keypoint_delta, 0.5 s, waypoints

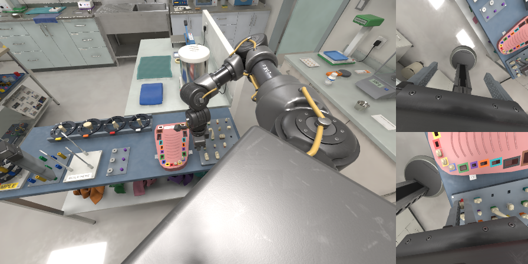R 1 598 384, 0 100 0, -15 0 99, 11. L -310 254 63, 0 100 0, 69 0 73, 110. Base. Head -47 52. Camera 716, 0 78 62, 100 0 0

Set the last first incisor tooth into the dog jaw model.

R377509452498499511501500490 L500500500 B500500500
